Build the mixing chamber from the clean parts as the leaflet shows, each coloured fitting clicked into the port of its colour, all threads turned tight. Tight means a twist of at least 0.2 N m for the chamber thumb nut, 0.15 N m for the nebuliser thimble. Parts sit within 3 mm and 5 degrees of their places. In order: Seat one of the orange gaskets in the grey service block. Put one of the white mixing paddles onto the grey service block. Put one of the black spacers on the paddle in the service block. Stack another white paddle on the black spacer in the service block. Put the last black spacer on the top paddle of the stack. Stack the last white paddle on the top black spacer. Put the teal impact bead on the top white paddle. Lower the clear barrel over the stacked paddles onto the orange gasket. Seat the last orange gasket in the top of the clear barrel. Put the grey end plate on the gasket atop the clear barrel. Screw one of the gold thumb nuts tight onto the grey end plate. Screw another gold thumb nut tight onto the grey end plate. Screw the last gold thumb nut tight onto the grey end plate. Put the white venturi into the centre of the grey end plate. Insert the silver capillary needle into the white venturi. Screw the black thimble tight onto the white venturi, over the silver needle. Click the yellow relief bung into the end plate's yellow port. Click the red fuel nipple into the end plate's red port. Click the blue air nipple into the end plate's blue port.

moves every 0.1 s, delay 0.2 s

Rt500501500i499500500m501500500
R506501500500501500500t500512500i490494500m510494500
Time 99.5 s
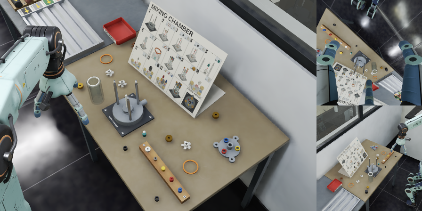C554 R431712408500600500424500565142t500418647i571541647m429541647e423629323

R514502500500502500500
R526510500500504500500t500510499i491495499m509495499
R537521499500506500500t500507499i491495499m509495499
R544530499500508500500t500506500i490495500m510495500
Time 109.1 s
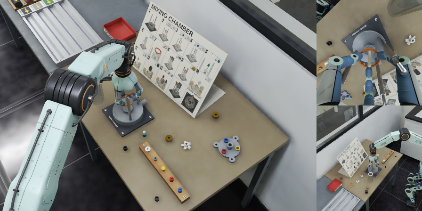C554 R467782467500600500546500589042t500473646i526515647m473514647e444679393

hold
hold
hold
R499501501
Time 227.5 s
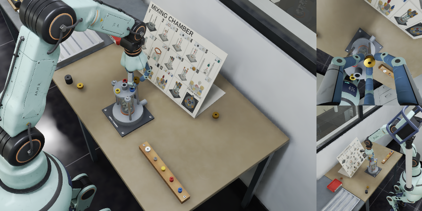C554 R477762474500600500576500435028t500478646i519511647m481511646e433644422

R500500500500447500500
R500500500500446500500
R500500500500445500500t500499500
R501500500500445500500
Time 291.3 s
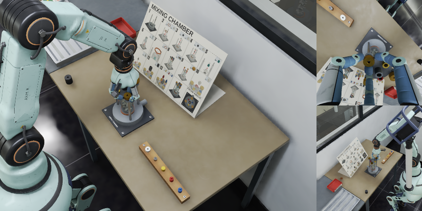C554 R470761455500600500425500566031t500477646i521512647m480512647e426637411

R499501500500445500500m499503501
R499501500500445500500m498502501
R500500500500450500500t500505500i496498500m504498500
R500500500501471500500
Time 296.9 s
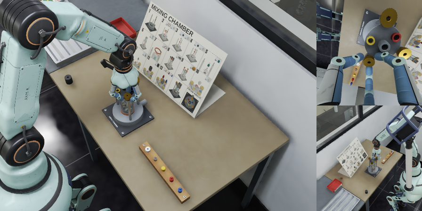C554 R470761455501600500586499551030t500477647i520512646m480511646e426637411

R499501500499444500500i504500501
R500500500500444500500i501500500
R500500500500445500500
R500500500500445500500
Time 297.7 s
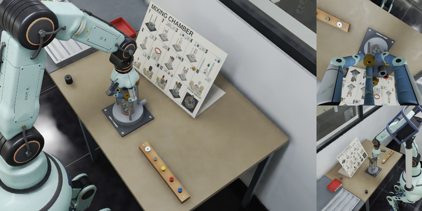C554 R470761455500600500441500581030t500477647i520511646m480511646e426637411

R500500500500445500500
R499501500500444500500m500504501
R499501500500444500500m499504501
R500500500500448500500t500505500i496498500m504499500
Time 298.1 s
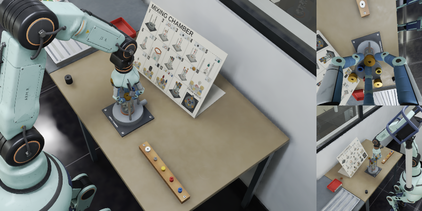C554 R470761455500600500401500511029t500477647i520511646m481509646e426637411

R500500500500470500500
R500500500500494500500t500505500m504497500
Rt500499500i496498500m504497500
Rt500503499i497498499m503498499
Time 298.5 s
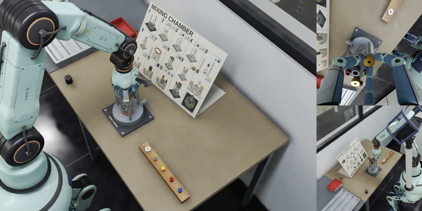C554 R470761455500600500416500446025t500480647i518510646m483511646e426637411

Rt500507497i493496496m507495496
Rt500511496i489494495m510494494
R500500500500504500500i490495495
R500500500500523500500t500509496
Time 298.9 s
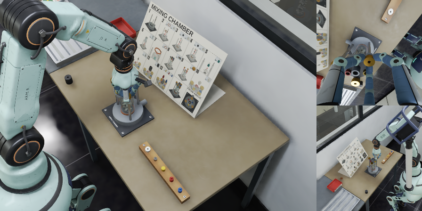C554 R470761455500600500415500447022t500481647i517509646m484510647e426637411

R500500500500544500500i490495495m509493495
R500500500500553500500
R500500500499555500500
R499500500499554500500
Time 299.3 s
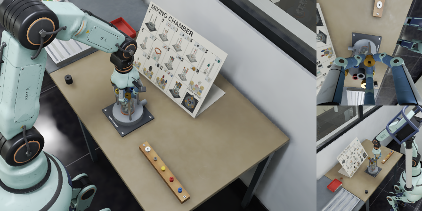C554 R470761455500600500401500489022t500481646i517509646m485510646e426637411

R500500500500554500500
R500500500500554500500
R499500500499555500500
R499500500499556500500
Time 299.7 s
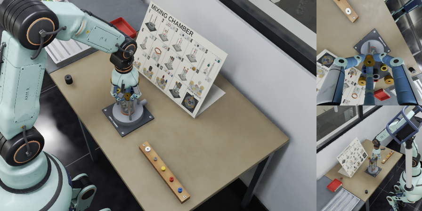C554 R470761455500600501424500565021t500481646i517509646m485510646e426637411

R500500500500554500500
R500499500500555500500
R500499500500556500500
R500500500500555500500i491496496m509492495
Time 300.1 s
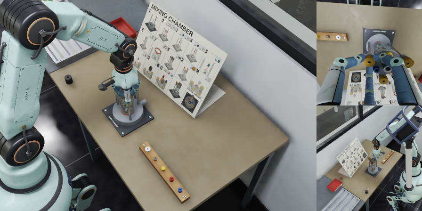C554 R470761455500600500497500600021t500481646i516509646m484510646e426637411

R499500500500556500500
R499499500500555500500
R500500501500555500500
R500500501500556500500
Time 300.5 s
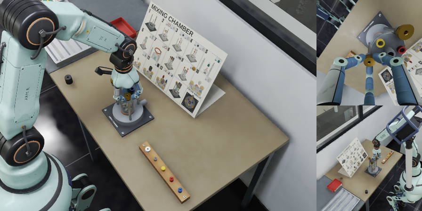C554 R470761455500600500572500570021t500482646i517508646m484510646e426637411

R500499500500556500500
R500500500500554500500
R500500500500554500500
R500499500500556500500
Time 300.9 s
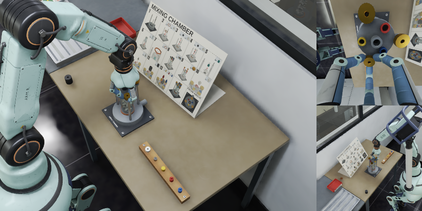C554 R470761455500600500600500494022t500482646i516509646m484510646e426637411

R500499500500556500500
R500500500500555500500
R500500500500554500500
R500499500500555500500
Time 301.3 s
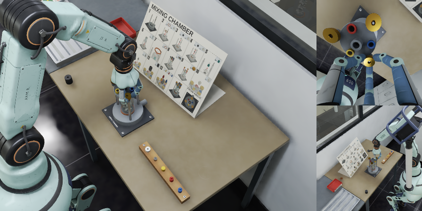C554 R470761455500600500562500422022t500482646i516509646m484510646e426637411

R499499500500551500500t500506498i493497497m507493496
R499500500500529500500t500502499i498499499m503498499
R500500500500503500500t500499500i501501500m499501500
R500500500500476500500t500497500i502502500m497502500
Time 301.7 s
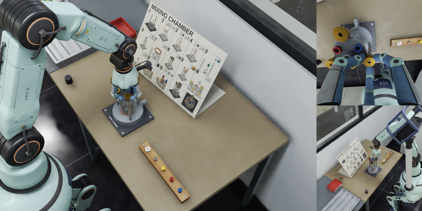C554 R470761455500600501493501400022t500481647i517509646m484510646e426637411

R500500500500457500500t500497500i502502500
R500500500500449500500m498501500
R500500500500448500500i501500500
R500500500500448500500t500499500m499500500
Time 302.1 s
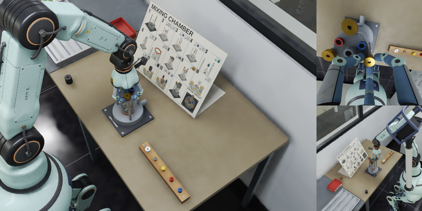C554 R470761455500600500535500406028t500478647i519511646m481512646e426637411

R500500500500448500500i501500500
R500500500500447500500
R500500500500448500500
R500500500500448500500
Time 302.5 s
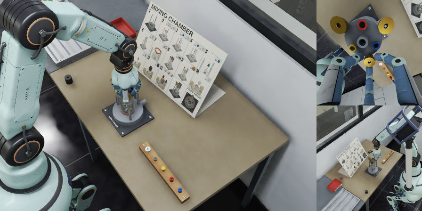C554 R470761455500600500591500459030t500477647i520511646m480512647e426637411

R500500500500447500500
R500500500500448500500
R500500500500448500500
R500500500500448500500
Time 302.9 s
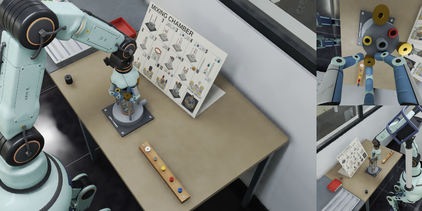C554 R470761455500600500593500537030t500477647i520511646m480512647e426637411

R499501500500447500500i503498501
R499502501500447500500i504499501
R500501501499448500500
R500500500499448500500i501500500
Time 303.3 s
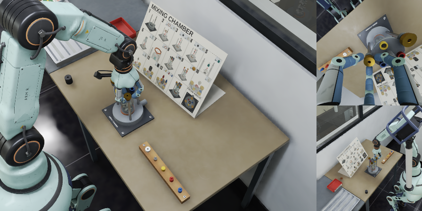C554 R470761455500600501539499592030t500477647i519511646m480512647e426637411

R500500500500448500500
R500500500500447500500
R500500500500448500500
R500500500500447500500
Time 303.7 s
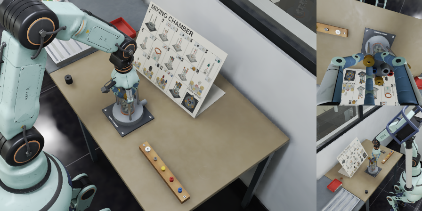C554 R470761455500600500461500592031t500477647i521511647m480512647e426637411

R500500500500448500500
R500500500500448500500
R499500499500448500500
R498501500500448500500m499505501
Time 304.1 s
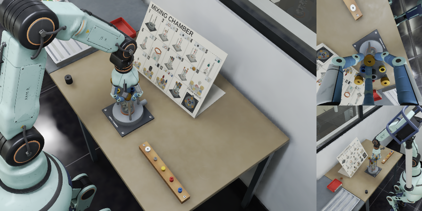C554 R471761455500600500407500536030t500477647i521511647m480508646e426637411

R499502500500451500500t500505500i495498500m503501501
R500501500500473500500
R500500500500495500500t500505500m504498500
R500499500500502500500t500500499m504497500
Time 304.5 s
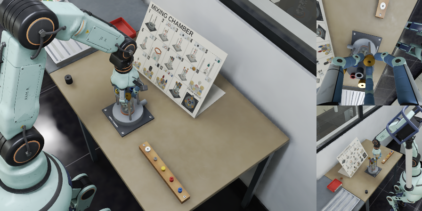C554 R470761455500600500406500465027t500479647i519511647m481511647e426637411

Ri500500499m505497500
R500500500t500505498i495497498m504498498
Rt500509497i491495496m507496496
R500500500500504500500
R500500500500523500500m507495496
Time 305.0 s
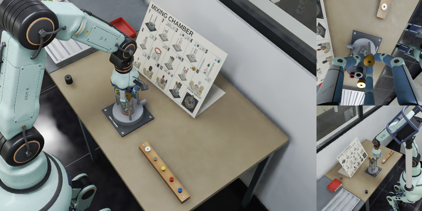C554 R470761455500600500406500466024t500479647i518510647m484509648e426637411

R500500500499544500500i492495496
R500500500499553500500t500508497i491495496m507494496
R500500500500555500500t500509497i490494495m508493495
R500500500500555500500t500510496i488496495m506490495
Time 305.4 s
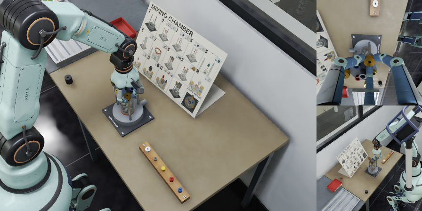C554 R470761455500600500400500499022t500481647i517509647m485510647e426637411

R500500500499555500500m507489495
R500500500499554500500m509490494
R500500500500554500500
R500500500500556500500
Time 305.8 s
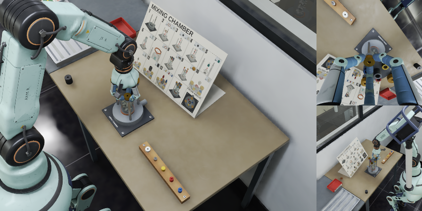C554 R470761455500600500433500574021t500481647i516509646m485510647e426637411

R500500500500556500500
R500500500500554500500
R500500500500555500500
R500500500500556500500
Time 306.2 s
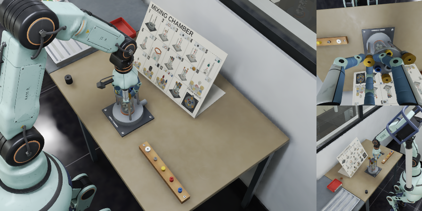C554 R470761455500600500509500600021t500481647i516509646m484510647e426637411

R500499500500555500500
R500500500500554500500
R500500500500552500500i488498495m509489494
R499499500500532500500
